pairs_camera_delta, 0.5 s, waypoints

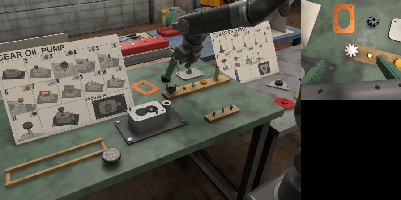R 107 -114 968, -27 62 73, 69 -40 60, 110. Camera 1401, -3 -84 -54

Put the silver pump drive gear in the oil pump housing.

position x=-22 y=+48 z=+60 rotation rx=-0.1 ry=-0.2 rz=-0.3 grip=-43
